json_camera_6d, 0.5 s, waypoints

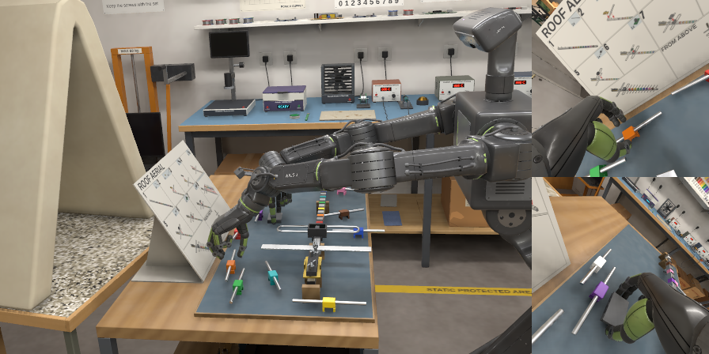R 28 119 1745, 6 95 31, 11 -31 94, 55, tips 15 9 125, 24 79 125, 6 79 126, -10 40 66, -21 39 59. L -90 192 1420, 5 95 32, 99 -2 -10, 32, tips 15 -23 124, 24 -70 125, 6 -70 125, -10 -41 66, -21 -39 59. Base. Camera 683, -5 -95 -31
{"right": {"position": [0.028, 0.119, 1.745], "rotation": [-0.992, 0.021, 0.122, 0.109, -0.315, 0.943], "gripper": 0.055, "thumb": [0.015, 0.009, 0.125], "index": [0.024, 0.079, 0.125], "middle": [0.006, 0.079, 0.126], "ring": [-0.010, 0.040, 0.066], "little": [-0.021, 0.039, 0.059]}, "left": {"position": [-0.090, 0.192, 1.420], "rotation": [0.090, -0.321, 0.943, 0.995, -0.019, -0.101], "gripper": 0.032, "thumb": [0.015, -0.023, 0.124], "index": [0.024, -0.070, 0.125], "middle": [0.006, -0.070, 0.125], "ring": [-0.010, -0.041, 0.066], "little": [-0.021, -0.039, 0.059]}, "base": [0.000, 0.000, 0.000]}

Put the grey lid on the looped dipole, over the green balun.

{"right": {"position": [0.027, 0.102, 1.738], "rotation": [-0.993, 0.022, 0.113, 0.100, -0.317, 0.943], "gripper": 0.036, "thumb": [0.017, 0.045, 0.117], "index": [0.023, 0.061, 0.122], "middle": [0.006, 0.062, 0.121], "ring": [-0.010, 0.040, 0.061], "little": [-0.020, 0.039, 0.056]}, "left": {"position": [-0.090, 0.193, 1.420], "rotation": [0.090, -0.320, 0.943, 0.995, -0.020, -0.101], "gripper": 0.032, "thumb": [0.015, -0.023, 0.124], "index": [0.024, -0.070, 0.125], "middle": [0.006, -0.070, 0.125], "ring": [-0.010, -0.041, 0.066], "little": [-0.021, -0.039, 0.059]}, "base": [0.000, 0.000, 0.000]}
